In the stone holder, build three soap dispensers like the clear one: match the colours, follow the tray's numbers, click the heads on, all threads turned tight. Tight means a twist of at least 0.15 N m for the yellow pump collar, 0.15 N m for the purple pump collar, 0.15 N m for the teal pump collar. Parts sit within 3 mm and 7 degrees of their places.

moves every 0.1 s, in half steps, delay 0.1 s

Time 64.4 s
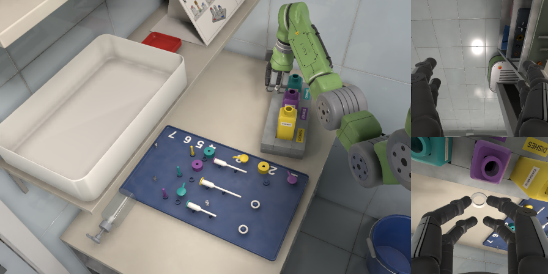C550 R540717489484599498499497400021t518481647i518518647m482513645r482488645e569672418 L433729281500600500551500586126t518574647i518426647m482426647r482574647e507684271

R564506568504528502500
R557508555504524500500
R541506538504518500500
R524504522504510500500
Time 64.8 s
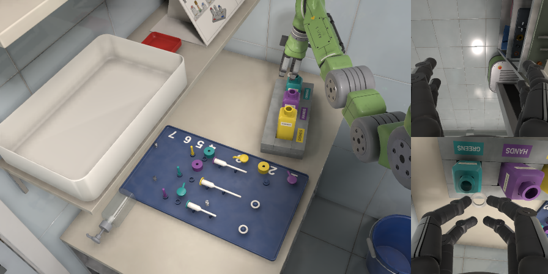C550 R553718505483599502478498402021t518481647i518518647m482513645r482488645e575665427 L433729281500600500550500586126t518574647i518426647m482426647r482574647e507684271

R511502507
hold
hold
R500498498
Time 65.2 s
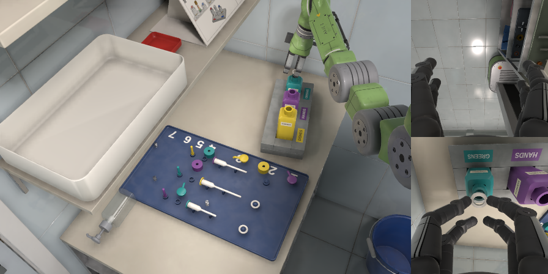C550 R556719508483598504474499404021t518481647i518518647m482513645r482488645e577664429 L433729281500600500550500586126t518574647i518426647m482426647r482574647e507684271

R500500498
R500508496
R500516496
R500518496
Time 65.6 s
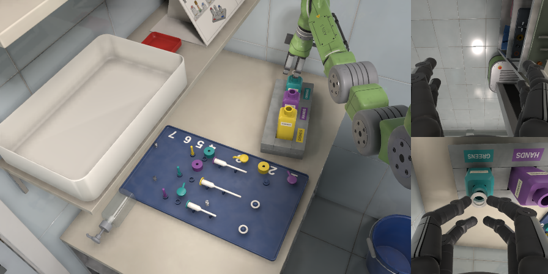C550 R556721508483598504474500403021t518481647i518518647m482513645r482488645e577664429 L433729281500600500551500586126t518574647i518426647m482426647r482574647e507684271

R500516496t500504499i500496500
Rt500501500i500499500
R500502496t500499500i500501500m500501500r500499500
Rt500498500m500502500r500498500
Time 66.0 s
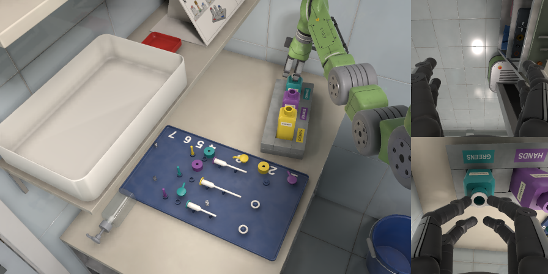C550 R556723508483598504474500404022t518481647i518519647m482513645r482488645e577665429 L433729281500600500550500586126t518574647i518426647m482426647r482574647e507684271

Rt500498500i500502500m500503500r500497500
Rt500497500i500502500m500503500r500497500
Rt500494500i500506500m500507501r500492501
Ri500507500m500509501r500490501
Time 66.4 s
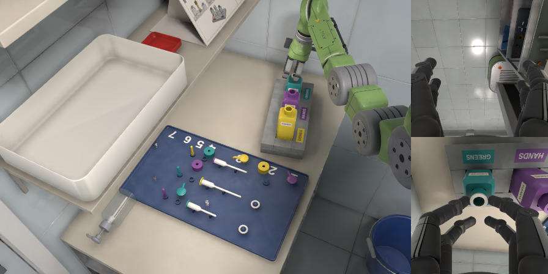C550 R556724508483598504474499404027t518478647i518521647m482516645r482485645e577666429 L433729281500600500551500586126t518574647i518426647m482426647r482574647e507684271

Rt500498500i500504500r500491501
Ri500501500
Rt500501499m500503500r500497500
hold
hold
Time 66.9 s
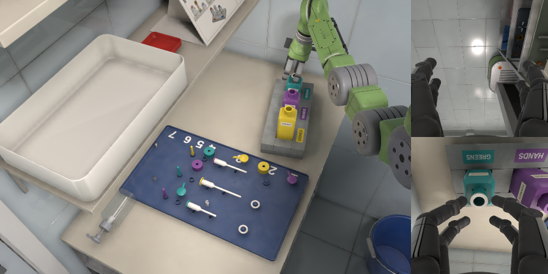C550 R556724508483598504474500404035t518475647i518526647m482525646r482475646e577666429 L433729281500600500550500586126t518574647i518426647m482426647r482574647e507684271

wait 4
R501496494
hold
hold
hold
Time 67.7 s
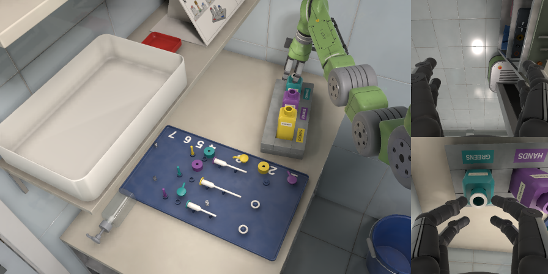C550 R556724508483598504474500403035t518475646i518526647m482526646r482475646e577666428 L433729281500600500550500586126t518574647i518426647m482426647r482574647e507684271

R502486496
R503472492500502500500i500498499
R498462482i500499499
R489462465500502498500i500499500
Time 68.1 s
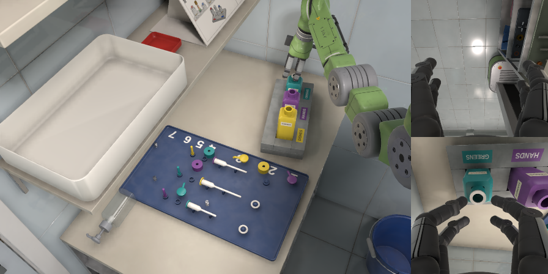C550 R556720507483598504473500404034t518475646i518525646m482526646r482475646e577666428 L433729281500600500551500586126t518574647i518426647m482426647r482574647e507684271

R471470443500502496500
R457478424498504496500
R446488411496504496500
R443496404496506496500
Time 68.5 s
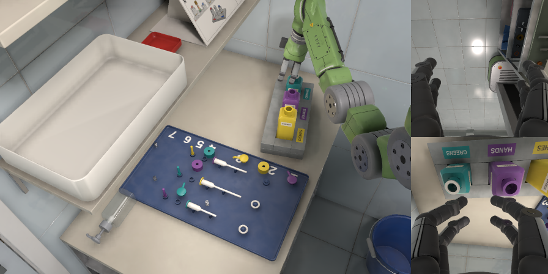C550 R549714495486599505471501404034t518475646i518525647m482526646r482475646e574672420 L433729281500600500550500586126t518574647i518426647m482426647r482574647e507684271

R441502402496506496500
R443506402496504496500
R445512401496504496500
R449518399496504496500
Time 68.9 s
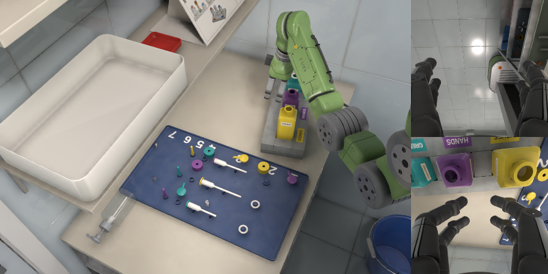C550 R537715474489599505467501406034t518475646i518525647m482526646r482475646e569680406 L433729281500600500551500586126t518574647i518426647m482426647r482574647e507684271

R453522399496504496500
R459528400496504496500
R463534398496506496500
R467538397496506496500
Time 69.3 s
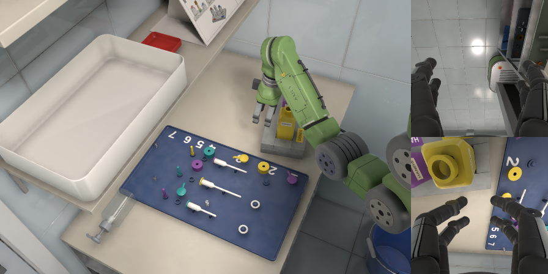C550 R527720453492600504464501407034t518475646i518525647m482526646r482475646e567687391 L433729281500600500551500586126t518574647i518426647m482426647r482574647e507684271

R471542399494504495500
R475544399494504495500
R475546399496504496500
R475546401496504496500
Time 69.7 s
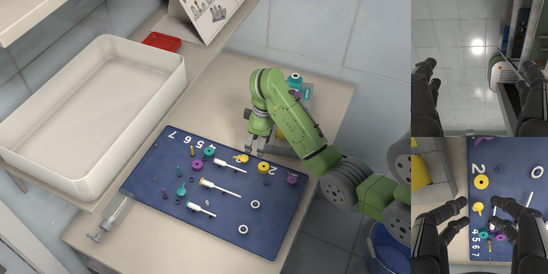C550 R521729432495600502460500408034t518475646i518525647m482526646r482475646e568695376 L433729281500600500551500586126t518574647i518426647m482426647r482574647e507684271

R477546401496504496500
R477546403496506496500
R480544410
R483538420496504498500
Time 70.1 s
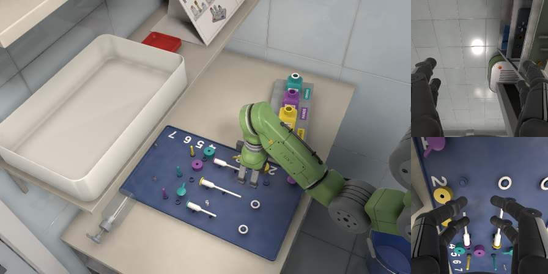C550 R516739411499600501457501410034t518475646i518525647m482526646r482475646e572702365 L433729281500600500551500586126t518574647i518426647m482426647r482574647e507684271

R489528441
R495516463
R499508484
hold
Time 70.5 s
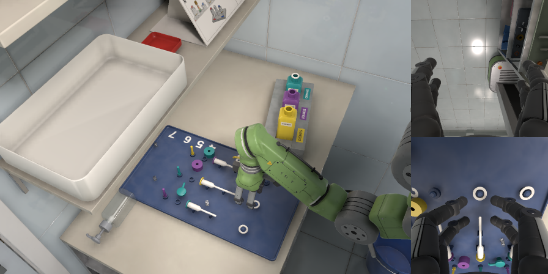C550 R514744400500600500456500410034t518475646i518525647m482526646r482475646e575707360 L433729281500600500551500586126t518574647i518426647m482426647r482574647e507684271

Re506458497
R502498500
hold
R502506500
R502516500
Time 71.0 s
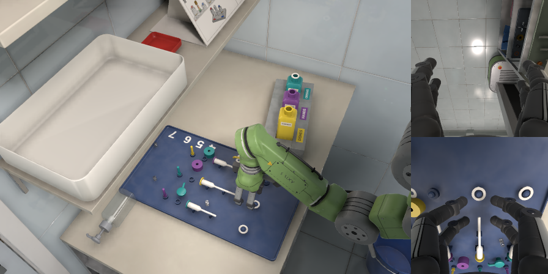C550 R514745400500600500456500410034t518475646i518525647m482526646r482475646e575707360 L433729281500600500551500586126t518574647i518426647m482426647r482574647e507684271

R500528500e504508498
R500536500e504508496
R502532500
R502520500
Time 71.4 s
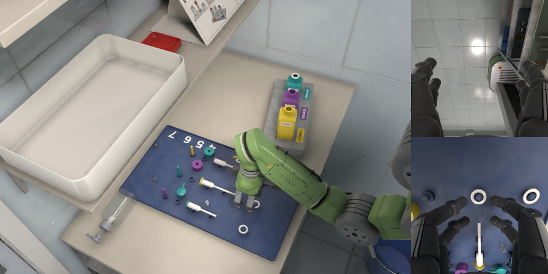C550 R513751400500600500456500410034t518475646i518525647m482526646r482475646e576709359 L433729281500600500551500586126t518574647i518426647m482426647r482574647e507684271

R502508500
hold
hold
Rt500502500i500497500m500498500r500502500
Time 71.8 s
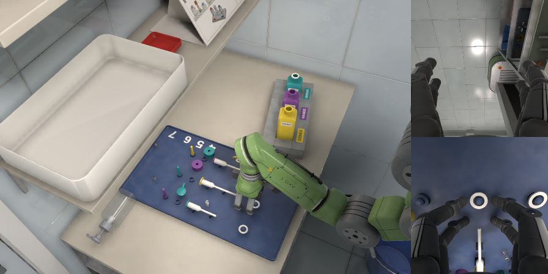C550 R513753400500600500456500410034t518475646i518525647m482526646r482475646e576710359 L433729281500600500551500586126t518574647i518426647m482426647r482574647e507684271

Rt500508500i500495500m500492500r500508500
Rt500509500i500495500m500490500r500506500
Rt500504500i500495500m500496500
Rt500499500i500499500m500496500r500504500
Rt500503499i500493498m500497499r500504499
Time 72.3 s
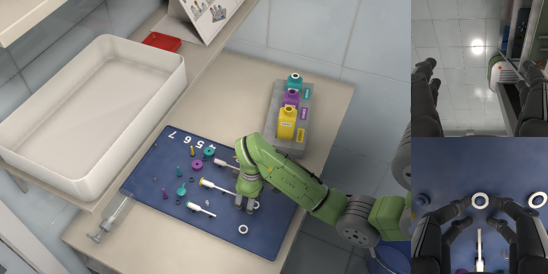C550 R513753400500600500456500410024t518481647i518522647m482518646r482481646e576710359 L433729281500600500551500586126t518574647i518426647m482426647r482574647e507684271

Ri500494498r500504499
Rt500505499m500497499r500503499
hold
hold
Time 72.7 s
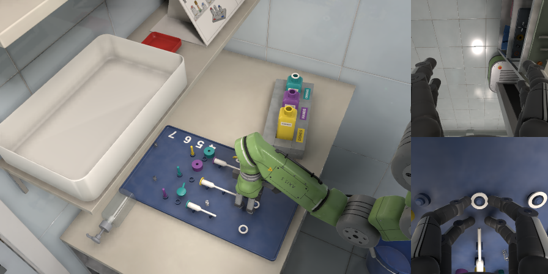C550 R513753400500600500456500410023t518481647i518520647m482515645r482485646e576710359 L433729281500600500551500586126t518574647i518426647m482426647r482574647e507684271

hold
hold
R502500502
hold
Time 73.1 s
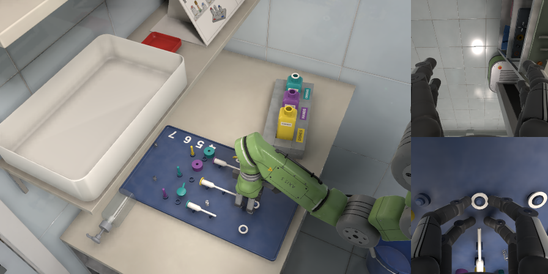C550 R513753400500600500456500410023t518481647i518520647m482514645r482486645e576710359 L433729281500600500551500586126t518574647i518426647m482426647r482574647e507684271

hold
R502500500
hold
R502498500
R502488500
R504474502
R507458513
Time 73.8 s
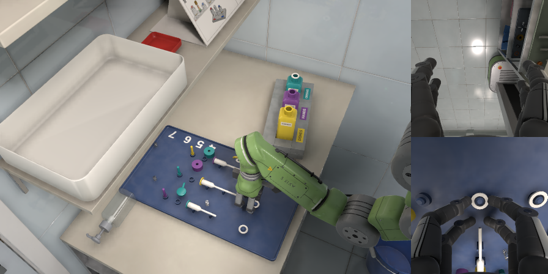C550 R513752400500600500456500410023t518481647i518520647m482514645r482486645e576710360 L433729281500600500551500586126t518574647i518426647m482426647r482574647e507684271

R510448527498498498500
R515442552498496498500
R521442574498496498500
R524446591498496498500
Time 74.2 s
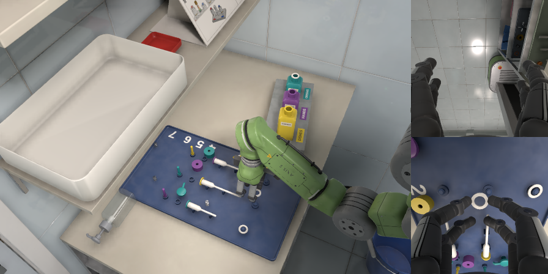C550 R515742406501600499457499410023t518481647i518520647m482514645r482486645e573704363 L433729281500600500551500586126t518574647i518426647m482426647r482574647e507684271

R525450597500494500500
R527452597502494500500
R527454597502494500500
R527454597502494500500
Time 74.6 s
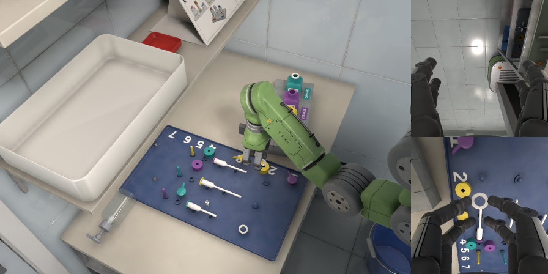C550 R520731426501600498461499408023t518481647i518520647m482514645r482486645e568694373 L433729281500600500551500586126t518574647i518426647m482426647r482574647e507684271

R527454597502494500500
R529456597502494500500
R531460597502494500500
R537464596502494500500
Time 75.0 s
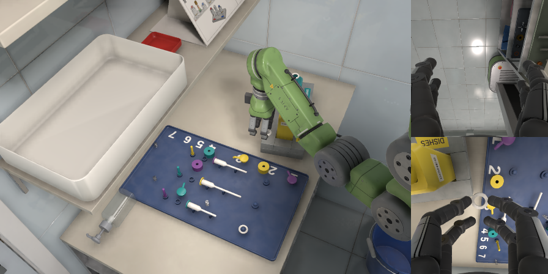C550 R526722448501600498465498406023t518481647i518520647m482514645r482486645e565684387 L433729281500600500551500586126t518574647i518426647m482426647r482574647e507684271

R546468595502494500500
R554476591504494500500
R562484586504494500500
R565494576504494502500
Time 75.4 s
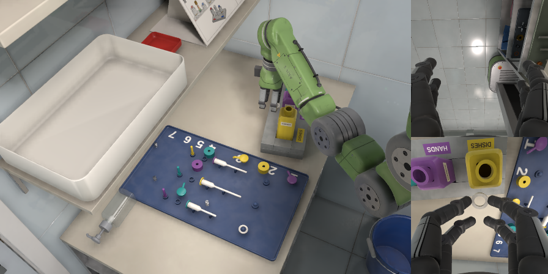C550 R535716468501600498469499405023t518481647i518520647m482514645r482486645e565676402 L433729281500600500551500586126t518574647i518426647m482426647r482574647e507684271

R562498564504494502500
R548500545
R530500525
R513500509
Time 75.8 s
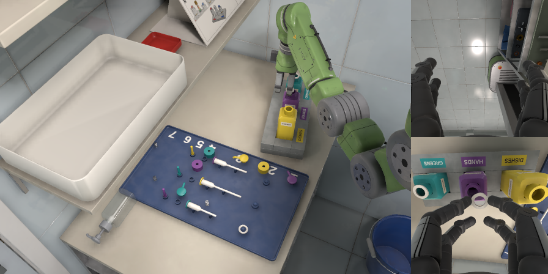C550 R547715483500600499473499404023t518481647i518520647m482514645r482486645e569673412 L433729281500600500551500586126t518574647i518426647m482426647r482574647e507684271

hold
hold
hold
hold
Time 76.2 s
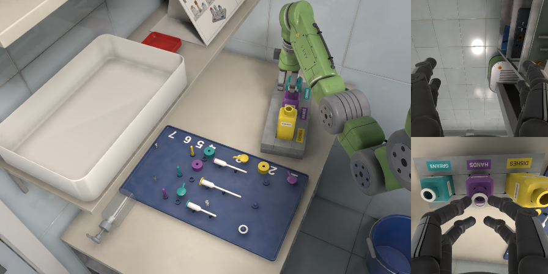C550 R549715484500600500473500404023t518481647i518520647m482514645r482486645e570673413 L433729281500600500551500586126t518574647i518426647m482426647r482574647e507684271

hold
hold
R500496496
hold
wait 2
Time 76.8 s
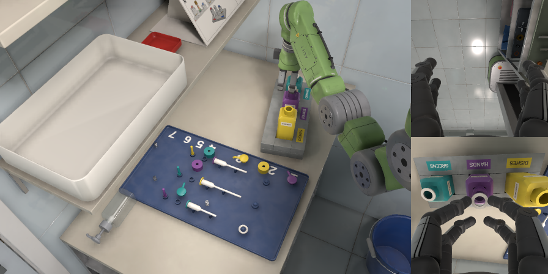C550 R549715484500600500473500404023t518481647i518520647m482514645r482486645e570673412 L433729281500600500551500586126t518574647i518426647m482426647r482574647e507684271

R502508496
R502518498
R502520498
R502516498i500496499
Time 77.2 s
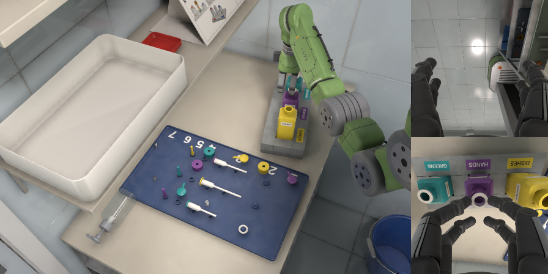C550 R549718484500600500473500404023t518481647i518520647m482514645r482486645e570674412 L433729281500600500550500586126t518574647i518426647m482426647r482574647e507684271

Rt500501500i500499500
Rt500499500i500501500m500501500r500499500
Rt500498500i500501500m500502500r500498500
R502500498t500498500i500502500m500503500r500497500
Rt500497500i500503500m500503500r500497500
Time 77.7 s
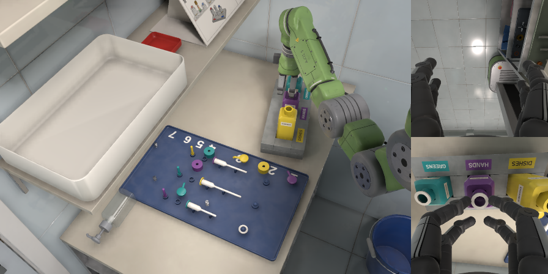C550 R549719484500600500473500404025t518480647i518521647m482515645r482485645e570675412 L433729281500600500551500586126t518574647i518426647m482426647r482574647e507684271

Rt500495500i500506500m500507501r500493501
Ri500504500m500508501r500493501
Ri500501500m500507501r500493501
hold
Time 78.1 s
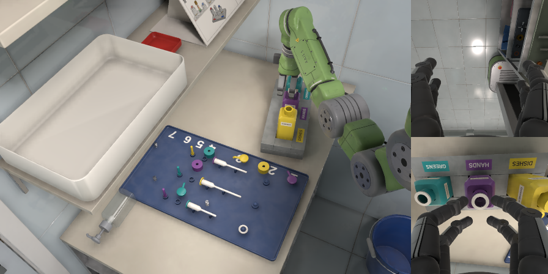C550 R549719484500600500473500404035t518475647i518526647m482521646r482479646e570676412 L433729281500600500551500586126t518574647i518426647m482426647r482574647e507684271

hold
hold
R500486498m500501500
R498474496
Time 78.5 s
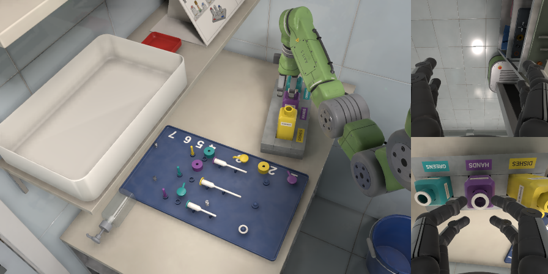C550 R549719484500600500473500404035t518474647i518525647m482525646r482475646e570676412 L433729281500600500551500586126t518574647i518426647m482426647r482574647e507684271

R491464485
R481462470500502500500
R463470448500504500500
R450482429498506500500t500501500
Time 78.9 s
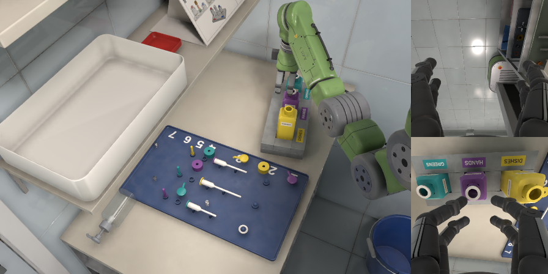C550 R546712480500600500472500404035t518474647i518525647m482525646r482475646e569672410 L433729281500600500551500586126t518574647i518426647m482426647r482574647e507684271

R443496416498508500500
R444508411498508500500
R446520405498508500500
R452528405500508500500
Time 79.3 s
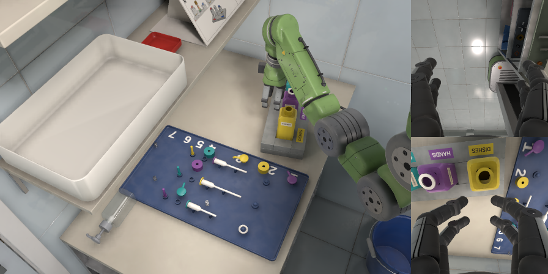C550 R534712463500600500467500406034t518475647i518525647m482525646r482475646e566675399 L433729281500600500550500586126t518574647i518426647m482426647r482574647e507684271

R457534404500508500500
R459536404498508500500
R461536404498508500500
R461538404498506500500
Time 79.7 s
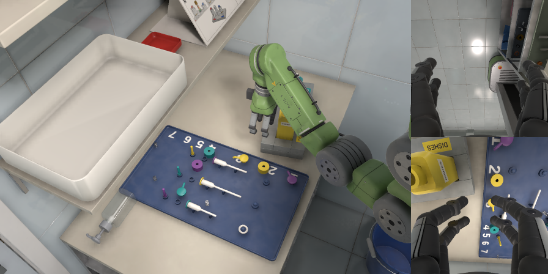C550 R525719442500600501461501408034t518475647i518525647m482525646r482475646e566684384 L433729281500600500551500586126t518574647i518426647m482426647r482574647e507684271

R463540404498506500500
R465540404498508500500
R467538405498508502500
R469538403498508502500
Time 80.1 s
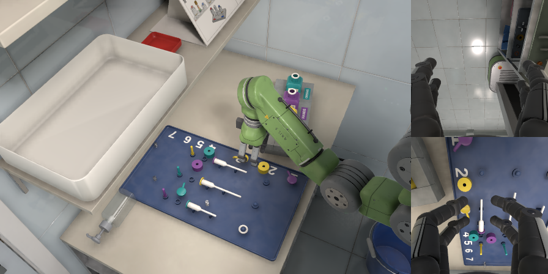C550 R517728422501600501456501410034t518475647i518525647m482525646r482475646e567692373 L433729281500600500551500586126t518574647i518426647m482426647r482574647e507684271

R471538403498508500500
R471538403498508500500
R469538403498506502500
R471538405498506502500
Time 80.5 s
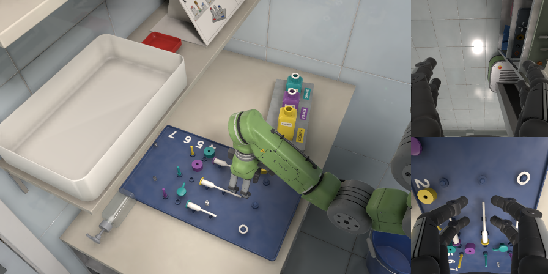C550 R510736401501600501451501413034t518475647i518525647m482525646r482475646e570700364 L433729281500600500551500586126t518574647i518426647m482426647r482574647e507684271

R474536411500506500500
R479530422500506500500
R485522442498504502500
R491512465498504502500
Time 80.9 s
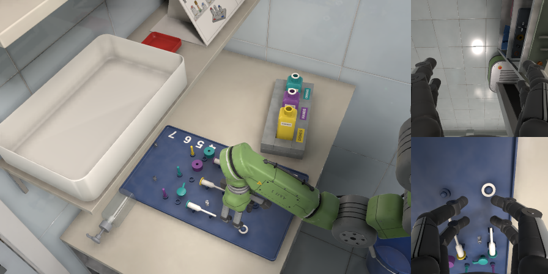C550 R504743383501600501447501415034t518475647i518525647m482525646r482475646e572708358 L433729281500600500551500586126t518574647i518426647m482426647r482574647e507684271

R497506484
hold
hold
hold
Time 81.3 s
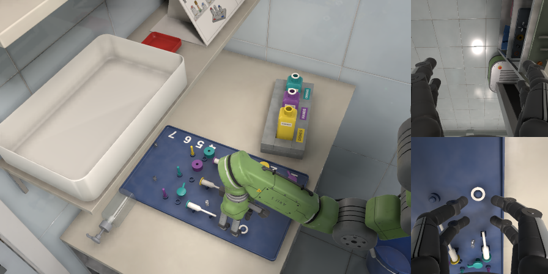C550 R503745380500600500446500416034t518475647i518525647m482525646r482475646e572710357 L433729281500600500551500586126t518574647i518426647m482426647r482574647e507684271

hold
hold
R504500502
hold
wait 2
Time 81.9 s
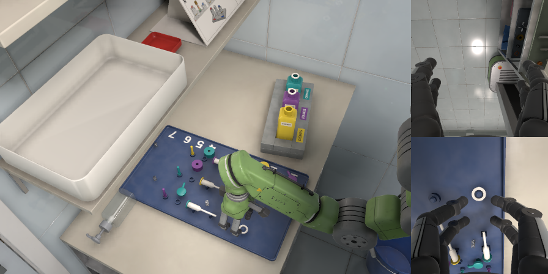C550 R503745380500600500446500416034t518475647i518525647m482525646r482475646e572710357 L433729281500600500551500586126t518574647i518426647m482426647r482574647e507684271

R502506500
R502514502
R502526502
R502536500e506514499
R502532500e506508499
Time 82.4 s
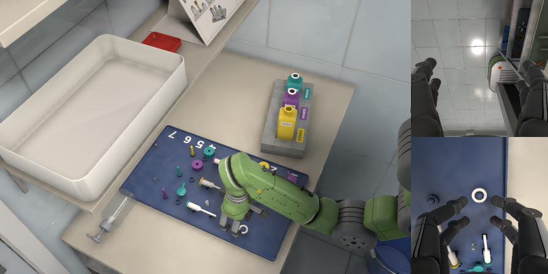C550 R503748380500600500446500416034t518475647i518525647m482525646r482475646e572712357 L433729281500600500551500586126t518574647i518426647m482426647r482574647e507684271

R502522500
hold
hold
hold
